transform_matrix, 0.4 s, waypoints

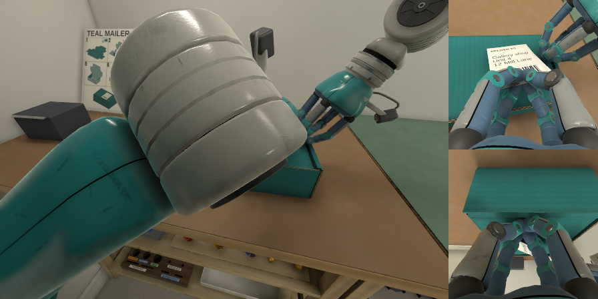R 493 -68 83, -1 47 -88, -73 60 33, 0, tips 0 -4 123, 6 0 123, 0 5 122, -6 0 124. L 422 -2 124, 86 -22 -46, 23 -64 73, 0, tips 0 7 123, 6 0 123, 0 -7 122, -6 0 123. Base. Head 13 34. Camera 162 19 258, 81 18 -56, 22 -98 0
right matrix: -0.681 -0.732 -0.012 0.493 -0.649 0.596 0.473 -0.068 -0.339 0.329 -0.881 0.083; gripper: 0.000; thumb: 0.000 -0.004 0.123; index: 0.006 0.000 0.123; middle: 0.000 0.005 0.122; ring: -0.006 0.000 0.124
left matrix: 0.452 0.226 0.863 0.422 0.736 -0.641 -0.218 -0.002 0.504 0.734 -0.456 0.124; gripper: 0.000; thumb: 0.000 0.007 0.123; index: 0.006 0.000 0.123; middle: 0.000 -0.007 0.122; ring: -0.006 0.000 0.123
base: 0.000 0.000 0.000
head: 0.220 0.599

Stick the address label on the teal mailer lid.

right matrix: -0.681 -0.732 -0.015 0.494 -0.662 0.607 0.440 -0.066 -0.313 0.310 -0.898 0.087; gripper: 0.016; thumb: 0.000 -0.015 0.123; index: 0.014 0.000 0.123; middle: 0.000 0.014 0.122; ring: -0.014 0.000 0.123
left matrix: 0.503 0.180 0.845 0.440 0.703 -0.654 -0.279 0.003 0.503 0.734 -0.456 0.124; thumb: 0.000 -0.003 0.117; index: -0.007 0.000 0.114; middle: 0.000 0.005 0.115; ring: 0.007 0.000 0.115
head: 0.224 0.595
